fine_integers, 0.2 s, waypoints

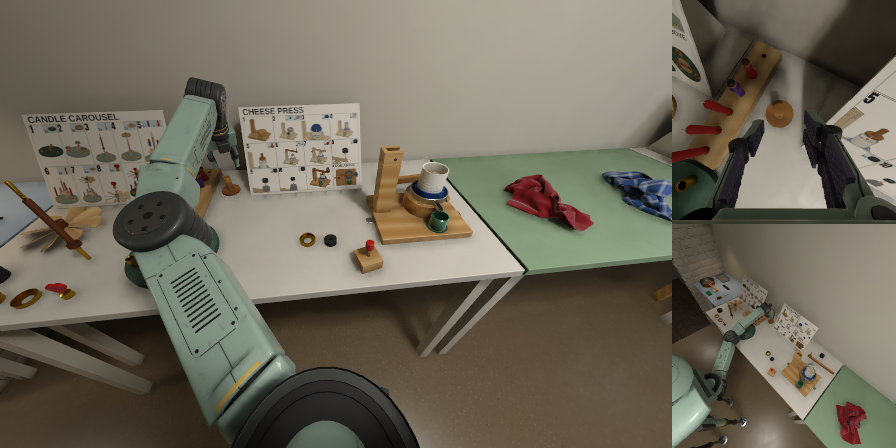R 955 289 141, 42 23 -88, 49 -87 0, 50. Base. Head -6 43. Camera 238 -8 501, 72 -7 -69, -10 -99 0
95475,28940,14141,-28346,-7374,-7308,5036,0,0,0,-1007,7573

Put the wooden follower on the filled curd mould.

96232,30215,11267,-28157,-7570,-7423,5036,-2,6,1,-1007,7573
